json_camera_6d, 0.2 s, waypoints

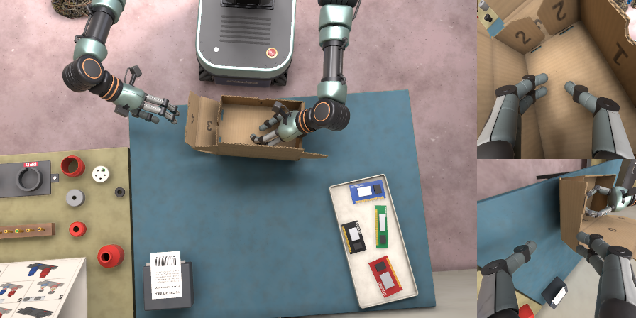R -192 -106 1211, 66 36 66, 72 -5 -70, 62, tips 0 -40 145, 12 39 146, -12 39 147. L 61 -71 1299, -69 15 71, 39 -75 53, 26, tips 0 21 144, 12 -21 147, -12 -22 147. Base. Camera 2161, 0 -15 -99
{"right": {"position": [-0.192, -0.106, 1.211], "rotation": [0.218, -0.931, 0.292, 0.716, -0.050, -0.696], "gripper": 0.062, "thumb": [0.000, -0.040, 0.145], "index": [0.012, 0.039, 0.146], "middle": [-0.012, 0.039, 0.147]}, "left": {"position": [0.061, -0.071, 1.299], "rotation": [-0.614, -0.644, -0.456, 0.392, -0.750, 0.533], "gripper": 0.026, "thumb": [0.000, 0.021, 0.144], "index": [0.012, -0.021, 0.147], "middle": [-0.012, -0.022, 0.147]}, "base": [0.000, 0.000, 0.000]}

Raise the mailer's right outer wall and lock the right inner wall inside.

{"right": {"position": [-0.192, -0.105, 1.212], "rotation": [0.219, -0.931, 0.291, 0.718, -0.048, -0.694], "gripper": 0.063, "thumb": [0.000, -0.041, 0.146], "index": [0.012, 0.039, 0.146], "middle": [-0.012, 0.039, 0.147]}, "left": {"position": [0.061, -0.072, 1.311], "rotation": [-0.615, -0.641, -0.459, 0.392, -0.754, 0.527], "gripper": 0.043, "thumb": [0.000, 0.039, 0.148], "index": [0.012, -0.021, 0.147], "middle": [-0.012, -0.022, 0.147]}, "base": [0.000, 0.000, 0.000]}
